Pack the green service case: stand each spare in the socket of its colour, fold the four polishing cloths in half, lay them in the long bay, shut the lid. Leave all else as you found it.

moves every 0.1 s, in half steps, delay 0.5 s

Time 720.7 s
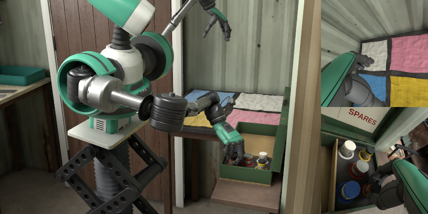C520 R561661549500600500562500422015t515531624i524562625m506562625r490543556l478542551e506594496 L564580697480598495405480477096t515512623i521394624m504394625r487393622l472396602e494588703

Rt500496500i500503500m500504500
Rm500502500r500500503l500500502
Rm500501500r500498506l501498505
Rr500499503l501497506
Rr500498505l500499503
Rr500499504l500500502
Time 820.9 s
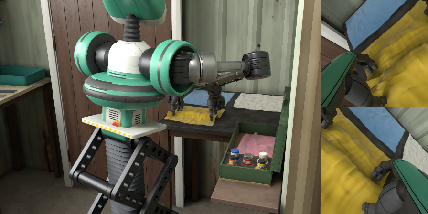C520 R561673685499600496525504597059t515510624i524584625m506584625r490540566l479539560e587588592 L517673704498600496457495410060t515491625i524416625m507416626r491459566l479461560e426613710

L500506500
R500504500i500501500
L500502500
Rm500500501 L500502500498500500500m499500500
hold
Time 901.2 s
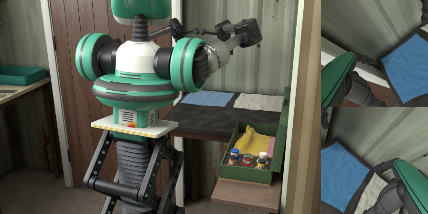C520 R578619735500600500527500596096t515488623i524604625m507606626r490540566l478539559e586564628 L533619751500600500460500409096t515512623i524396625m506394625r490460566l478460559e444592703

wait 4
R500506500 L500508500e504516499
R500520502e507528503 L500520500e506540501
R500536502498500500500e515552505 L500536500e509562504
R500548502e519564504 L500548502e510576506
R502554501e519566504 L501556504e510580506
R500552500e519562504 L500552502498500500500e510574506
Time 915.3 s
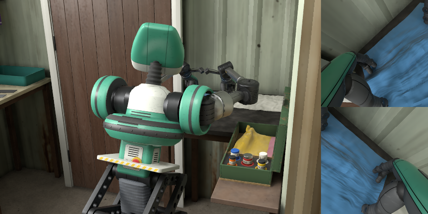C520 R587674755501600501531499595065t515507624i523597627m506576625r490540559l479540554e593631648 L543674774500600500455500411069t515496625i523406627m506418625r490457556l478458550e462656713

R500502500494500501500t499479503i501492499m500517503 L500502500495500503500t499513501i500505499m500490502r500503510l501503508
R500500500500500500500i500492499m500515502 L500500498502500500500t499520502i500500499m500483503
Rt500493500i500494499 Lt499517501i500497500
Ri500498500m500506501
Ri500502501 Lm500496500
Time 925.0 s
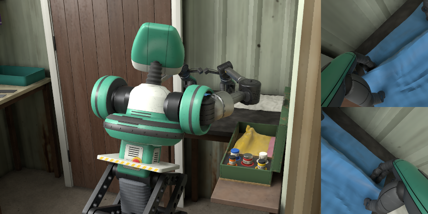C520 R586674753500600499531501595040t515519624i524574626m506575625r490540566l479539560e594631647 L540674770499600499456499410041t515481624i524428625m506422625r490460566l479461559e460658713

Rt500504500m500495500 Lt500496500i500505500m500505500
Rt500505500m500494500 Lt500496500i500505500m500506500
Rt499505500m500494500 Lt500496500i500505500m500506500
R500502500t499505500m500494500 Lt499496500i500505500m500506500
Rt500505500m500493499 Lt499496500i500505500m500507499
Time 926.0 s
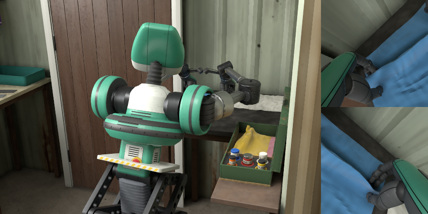C520 R586674753500600499531501595017t515532625i523567625m506562626r490540566l479539560e594631647 L541674770499600499456499410017t515469624i524442626m507432626r490460566l479461559e460658713

R500502498t500507499m500499499 Lt500494500m500505500
Rt500508499 Lm500506500
Lt500498499i499502499m500506500
Rt500503499i500499500m500497499 Lm500506499
Rt501507497i500496499m499494497r500500499l500500499 Lm500507499
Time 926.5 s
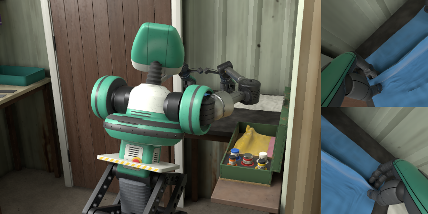C520 R586674753500600499531501595008t515538625i523567625m507556626r490540566l479539560e594631647 L540674770499600499456498410006t515465625i525449626m506441626r490460566l479461559e460658713

R500502502t501511495i500494498m499491496r500500497l500500497 Lt501492498i499503499m500502499
Ri500495499 Lt501487497i498505499m500502498r500499498l500500498
Rt501511496r500500497l501500497 Lt501484496i498506498m499503497r500500497l501500497
Rr500500497 Lr500500497
Rr500500497l501501498 Li498506498r500500497l501499497
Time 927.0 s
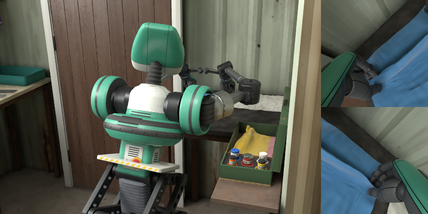C520 R585674753500600498531502595005t515541625i523567625m507557626r490540566l479539560e594631647 L541674770499600498456498410001t515465625i525450626m506449626r490460566l479461559e460658713

Rr500500497l500500498 Lr500500497
Rr500500497l500500498 Li498506498r500500497l500500498
Rl500500498 Lr500500497l500500498
Rt501514495i499498499m499491496r500501498l500501498 Lt502481494i498508497m500506497l500500498
Rt502516494i499497499m499490496 Lt502479493i497509497m500507497r500499498l500499498
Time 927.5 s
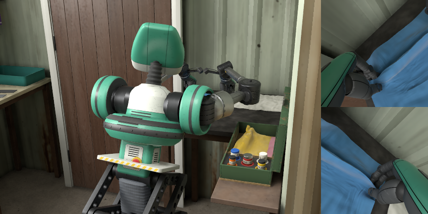C520 R585674753500600498531502595001t515543624i523561624m506556626r490540562l479539556e594631647 L541674770499600498456498410000t515464626i524450625m506450625r490460563l479461557e460658713

Rr499501499l500501499 Lm499507496r500499498
Rr499501499l500501499 Lt502479492i497509496l500499499
Lr500499499l500499499
R500498500r500501499l500501499 L500500502
R500496500r500501499 L499496502r499499499
R500492500 L499492502r499499499
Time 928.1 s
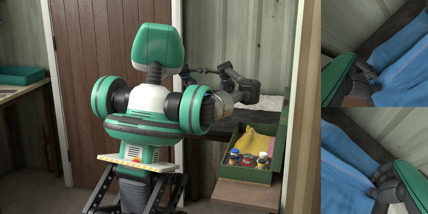C520 R585674753500600498531502595000t515543624i523560624m506556626r491541558l479540552e594631647 L541674770499600498456498410000t515464626i524450626m507450625r490460558l479460552e460658713

R502488500r500501499 L499488502
R502484500 L500486500r500499499
R500482500 L500484498
R500484500 L498484499
R500484500 L498484500
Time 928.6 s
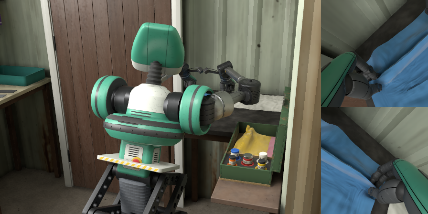C520 R585673753500600498531502595000t515543624i523560624m506556626r490542556l478542551e594630647 L541674770499600498456498410000t515464625i524452625m505450625r490458557l478459551e460658713

R500486500 L500484500
R500486498 L500484500
R500486498 L500484500
R501484498 L498484500
R500484500 L498484499
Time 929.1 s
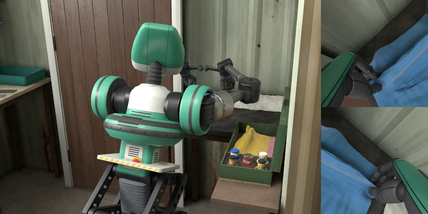C520 R585670753500600498531502595000t516544624i523560624m506556626r490543556l478542551e594629647 L541671770499600498456498410000t515464625i524452625m505450625r490457556l478458551e461656713

R500484500 L500486498
R500488500 L500486500
R502490500 L500488500
R502494500
R500494498 L500496498
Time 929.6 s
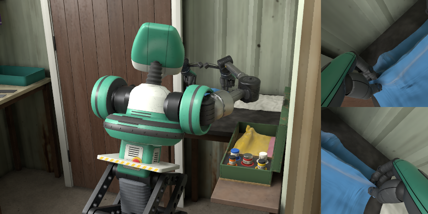C520 R585666753499600498531502595000t516544624i523560624m506556626r490543556l478542551e594627647 L541666770499600499456498410000t514464625i524452625m505450625r490457556l478458551e462654714

hold
hold
R502500500
hold
R500498500 L498498500
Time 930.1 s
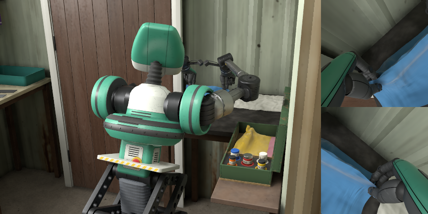C520 R586663753499600498531502595000t516544624i523561624m506556626r490543556l478542551e593626647 L541663770499600499456498410000t515464625i524452625m505450625r490457556l478458551e462652714

R500494498 L498494499
R499488496 L498488499
R499482494502500500500 L499482496
R499478494 L499478494502500500500
R496476493 L496474491e491488506
R495474489502500500500 L495474489e488484509
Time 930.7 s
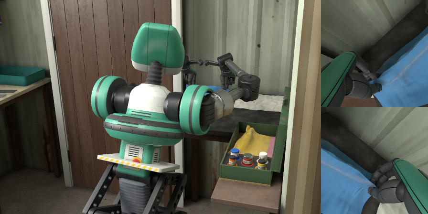C520 R586663753499600498531502595000t516544624i523561624m506556626r490543556l478542551e593626647 L541663770499600499456498410000t514464625i524452625m505450625r490457556l478458551e463652714

R495476487 L495476489502500500500e487484507
R494478485 L495478487e489488505
R494480483 L492478483
R493482481 L491484479
R493484479 L493486479
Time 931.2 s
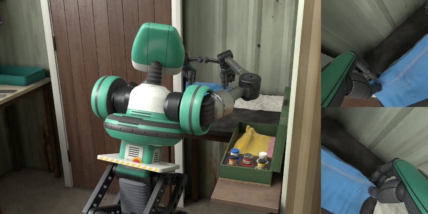C520 R585658752500600499531501595000t516544624i523561624m506556626r490543556l478542551e594625646 L540658769499600500456499410000t514464625i524452625m505450625r490457556l478458551e462650715

R493486477 L491486478
R492490475 L490486476
R490490476 L490490476
R492492475 L490492476
R492492475 L490492474
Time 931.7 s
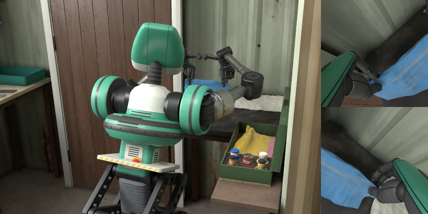C520 R583653748500600500531500595000t516544624i523561624m506556626r490543556l478542551e596622644 L539653765500600500456500410000t514464625i524452625m505450625r490457556l478458551e460648716

R492492473 L490492474
R490494474 L490494476
R493496477 L491496479
R494496483 L494498483
R495496489 L495498487
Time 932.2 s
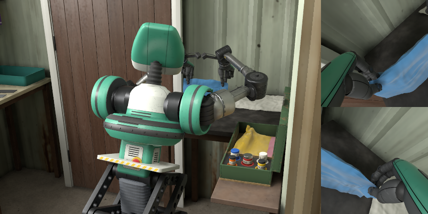C520 R581651741500600500531500595000t516544624i523561624m506556626r490543556l478542551e599622639 L537651759500600500456500410000t514464625i524452625m505450625r490457556l478458551e458649716

R498498492 L496498493
hold
L500498498
hold
hold
